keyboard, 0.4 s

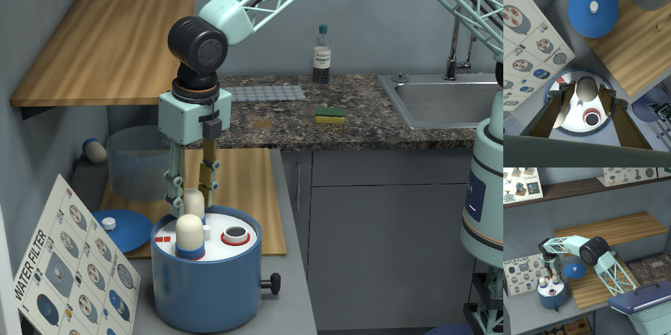R -120 739 1336, -7 99 8, 71 0 71, 63. Camera 946, 0 45 90, 100 0 0

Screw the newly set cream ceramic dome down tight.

> w1 q33
